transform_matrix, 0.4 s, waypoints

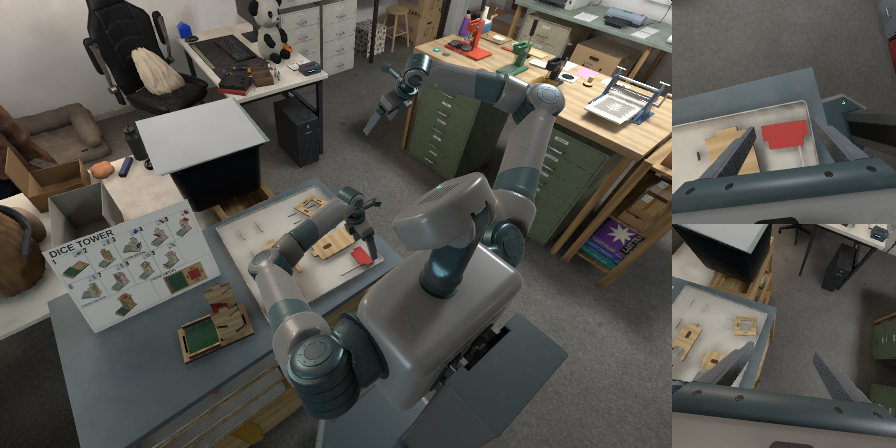R 652 -422 417, 47 1 -88, 12 -99 5, 110. L 464 -235 57, -15 -21 -97, -98 13 12, 106. Base. Camera -95 356 1087, 52 -42 -75, -61 -79 2
right matrix: 0.876 0.116 0.469 0.652 0.128 -0.992 0.007 -0.422 0.466 0.054 -0.883 0.417; gripper: 0.110
left matrix: -0.102 -0.984 -0.149 0.464 -0.968 0.133 -0.215 -0.235 0.231 0.122 -0.965 0.057; gripper: 0.106
base: 0.000 0.000 0.000

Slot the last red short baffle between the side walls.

left matrix: -0.089 -0.985 -0.148 0.462 -0.959 0.125 -0.255 -0.235 0.270 0.119 -0.955 0.025
